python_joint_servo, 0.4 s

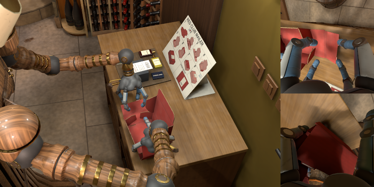R joints 42 85 -120 107 79 -46 -104, 609 -100 857, 4 29 -96, -99 14 0, 159, tips 0 -90 179, 142 0 161, 1 89 179, -142 0 162. L joints 60 38 -79 103 56 -97 -14, 621 190 861, -2 -34 -94, -68 69 -24, 96, tips 0 59 179, 57 0 179, 0 -57 179, -58 4 179. Torso joints 410. Base. Camera 224 -901 2329, 24 59 -77, 93 -38 0
right.servo_j([0.734, 1.477, -2.100, 1.872, 1.374, -0.809, -1.820])
right.gripper.move(0.159)
right.move_thumb(0.000, -0.090, 0.179)
right.move_index(0.142, 0.000, 0.161)
right.move_middle(0.001, 0.089, 0.179)
right.move_ring(-0.142, 0.000, 0.162)
left.servo_j([1.041, 0.656, -1.371, 1.798, 0.984, -1.702, -0.241])
left.gripper.move(0.096)
left.move_thumb(0.000, 0.059, 0.179)
left.move_index(0.057, 0.000, 0.179)
left.move_middle(0.000, -0.057, 0.179)
left.move_ring(-0.058, 0.004, 0.179)
torso.move(0.410)
base.move(0.000, 0.000, 0.000)

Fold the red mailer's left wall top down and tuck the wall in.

right.servo_j([0.728, 1.476, -2.101, 1.868, 1.380, -0.810, -1.827])
right.gripper.move(0.148)
right.move_thumb(0.000, -0.088, 0.179)
right.move_index(0.144, 0.000, 0.159)
right.move_middle(0.000, 0.088, 0.179)
right.move_ring(-0.144, 0.000, 0.159)
left.servo_j([1.009, 0.631, -1.402, 1.775, 0.950, -1.653, -0.228])
left.gripper.move(0.086)
left.move_thumb(0.000, 0.054, 0.177)
left.move_index(0.050, 0.000, 0.177)
left.move_middle(0.000, -0.050, 0.178)
left.move_ring(-0.052, -0.001, 0.178)
